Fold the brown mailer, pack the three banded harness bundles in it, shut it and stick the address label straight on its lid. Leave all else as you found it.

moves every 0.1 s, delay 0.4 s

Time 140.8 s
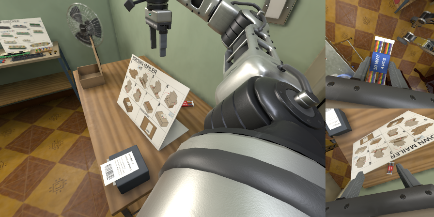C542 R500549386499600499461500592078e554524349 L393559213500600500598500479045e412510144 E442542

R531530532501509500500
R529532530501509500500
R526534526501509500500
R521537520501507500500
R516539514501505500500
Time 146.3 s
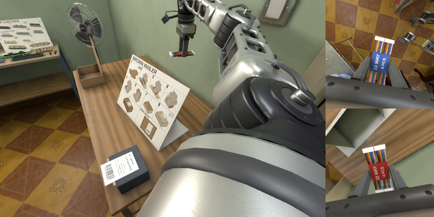C542 R525562416500600501482499598045e549524351 L393559213500600500598500479045e412510144 E442542

R469485457499491500500
R468491455499492500500e501496499
R467495453499492501500e501496499
R467499452499492501500e497497501
R467503451499493500500e494498502
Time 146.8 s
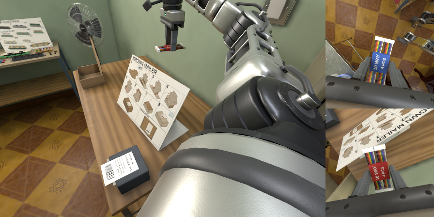C542 R509549395500600501465499594045e555524349 L393559213500600500598500479045e412510144 E442542

R466505451499493500500e489495503
R466506451499493500500e485493504
R466506451499493501500e481491504
R466506451499493501500
R466505451499493501500
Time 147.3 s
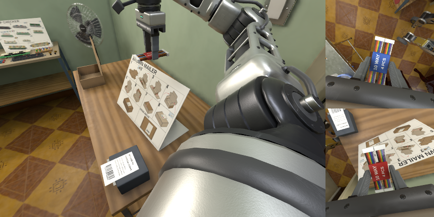C542 R494548372500600501453499588045e555523349 L393559213500600500598500479045e412510144 E442542

R468505453498493500500
R480504471498495500500
R492501490
hold
hold
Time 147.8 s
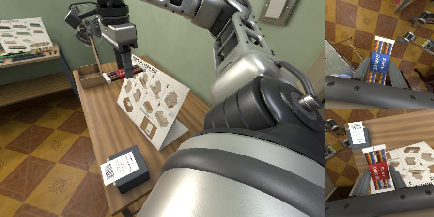C542 R475550346500600501442499581045e544518351 L393559213500600500598500479045e412510144 E442542

E502500
E517500
E545500
E579500
E609500
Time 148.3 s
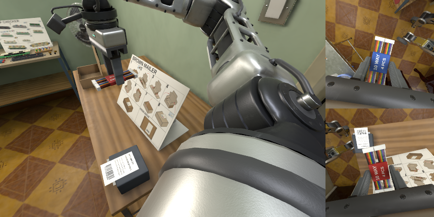C542 R470551339500600500439500579045e538516351 L393559213500600500598500479045e412510144 E442542

E630500
E638500
E631500
E611500
E579500
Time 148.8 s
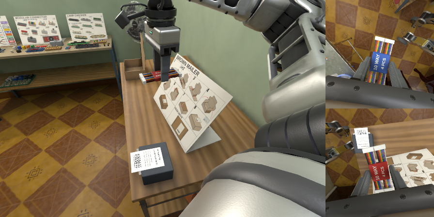C542 R510551343500600500470500595045e578516331 L393559252500600500584500446045e388510181 E462542

hold
hold
hold
hold
hold
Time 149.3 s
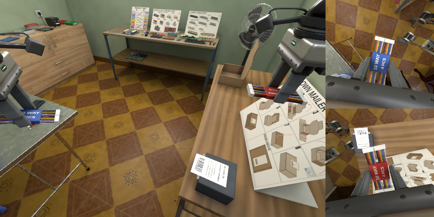C542 R571551320500600500528500596045e621516272 L424559309500600500541500409045e380510253 E496542

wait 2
B500500501
B500500506
B500500513
B500500522
R499500500 B500500530
L499500500 B500500537
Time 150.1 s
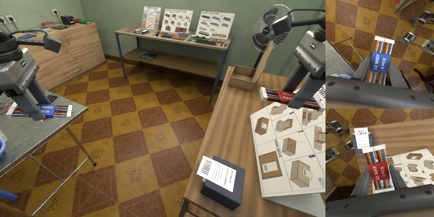C542 R577551315500600500534500594045e624516265 L429559314500600500534500406045e381510261 E500542

B500500544
B500500551
L500500499 B500500557
R499500500 B500500562
B500500567
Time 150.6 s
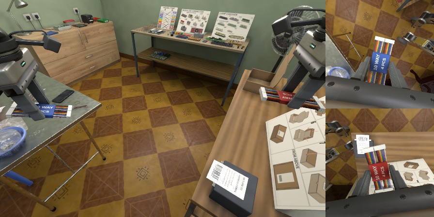C542 R577551316500600500534500594045e624516265 L429559314500600500534500406045e381510261 E500542

L499500500 B500500572
B500500575
B500500578
R500500500 B500500580
B500500581
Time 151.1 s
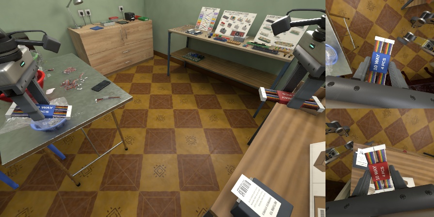C542 R576551316500600500534500594045e624516265 L429559314500600500534500406045e381510261 E500542

B500500581
B500500581
B500500580
B500500578
B500500576
